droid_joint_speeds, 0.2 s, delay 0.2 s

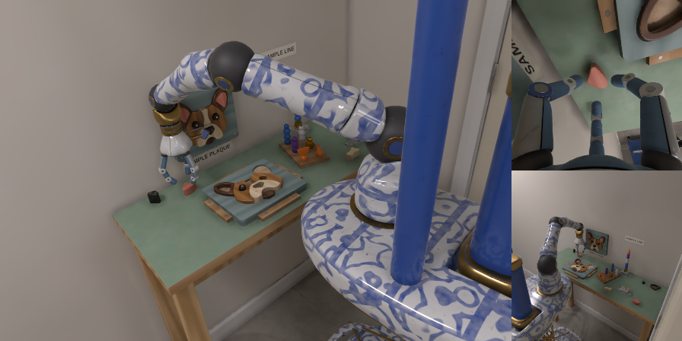R joints -35 60 -35 66 34 64 -130, 625 171 56, -1 0 -100, -62 78 1, 50, tips 0 -32 147, 28 16 146, -29 16 147. Torso joints 579. Base. Camera -245 599 622, 66 -54 -52, -68 -72 -12

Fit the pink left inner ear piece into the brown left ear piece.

[0.02, 0.06, 0.05, 0.03, 0.01, -0.10, -0.04, 0.65, 0.000, 0.000, 0.000, 0.000, 0.000, 0.000, 0.000, 0.000, 0.000, 0.000, 0.000, 0.000, 0.00]
